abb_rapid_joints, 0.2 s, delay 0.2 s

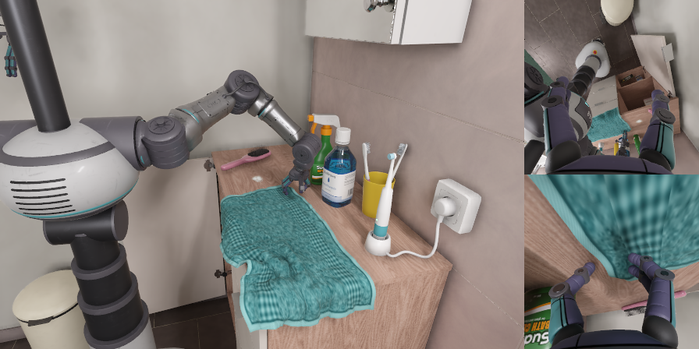R joints 114 35 -62 93 -94 65 -36, 207 -493 836, 38 10 -92, -4 99 9, 35, tips 0 -24 96, 8 22 97, -8 23 97. L joints 161 32 56 83 144 109 22, 262 170 1188, 0 0 -100, 94 -34 0, 83, tips 0 50 96, 8 -49 97, -8 -49 97. Torso joints 287. Camera -618 -322 1290, 90 -8 -43, -10 -100 -1
T_ROB_R: MoveAbsJ [114.1,35.4,-61.7,92.7,-94.0,65.3,-35.9], vmax, fine, tool0;
T_ROB_R: g_MoveTo 34.8;
T_ROB_R: Set_thumb [0.0,-23.5,95.9];
T_ROB_R: Set_index [7.6,22.4,96.8];
T_ROB_R: Set_middle [-7.6,22.8,96.9];
T_ROB_L: MoveAbsJ [161.3,32.4,56.1,83.3,144.4,109.4,22.0], vmax, fine, tool0;
T_ROB_L: g_MoveTo 83.2;
T_ROB_L: Set_thumb [0.0,50.0,96.0];
T_ROB_L: Set_index [7.6,-49.3,96.7];
T_ROB_L: Set_middle [-7.6,-49.3,96.7];
Set_torso [286.7];

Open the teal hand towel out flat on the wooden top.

T_ROB_R: MoveAbsJ [113.3,35.7,-60.8,92.5,-93.4,64.4,-35.7], vmax, fine, tool0;
T_ROB_R: g_MoveTo 27.2;
T_ROB_R: Set_thumb [0.0,-18.8,95.8];
T_ROB_R: Set_index [7.6,17.5,96.3];
T_ROB_R: Set_middle [-7.6,17.9,96.9];
T_ROB_L: MoveAbsJ [161.3,32.3,56.1,83.2,144.4,109.4,22.0], vmax, fine, tool0;
